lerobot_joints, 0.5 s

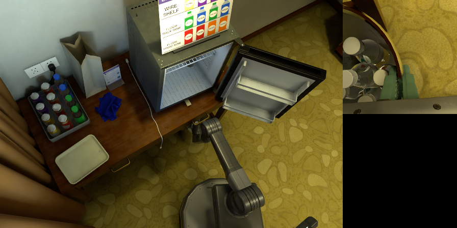R joints -19 103 60 -64 29 -35, 620 60 255, 18 -40 -90, -91 -41 0, 6. Torso joints 270. Base. Camera -70 536 2343, 38 -10 -92, -6 -99 9
{"j1.pos": -19.0, "j2.pos": 103.2, "j3.pos": 60.4, "j4.pos": -63.9, "j5.pos": 28.8, "j6.pos": -34.9, "grip.pos": 6, "t1.pos": 269.9, "forward.pos": 0.0, "left.pos": 0.0, "turn_left.pos": 0.0}

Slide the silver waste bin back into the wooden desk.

{"j1.pos": -18.7, "j2.pos": 103.5, "j3.pos": 60.6, "j4.pos": -66.3, "j5.pos": 28.1, "j6.pos": -32.5, "grip.pos": 0, "t1.pos": 269.7, "forward.pos": -0.1, "left.pos": -0.1, "turn_left.pos": 0.0}
